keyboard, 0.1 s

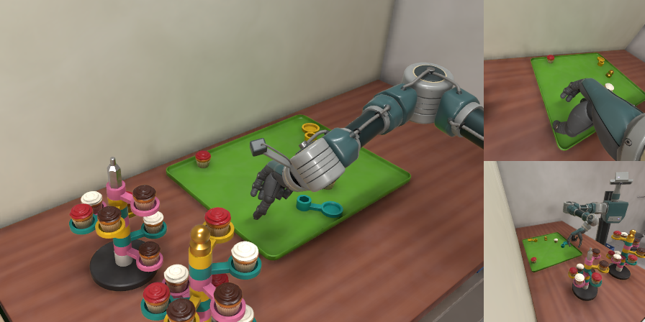R 59 676 860, -41 91 3, 5 -1 100, 51, tips 15 14 124, 24 79 125, 6 81 126, -10 40 66, -21 39 60. Base. Camera 778, 2 56 83, 100 -4 0

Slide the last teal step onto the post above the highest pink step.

B 3 4 -0.7
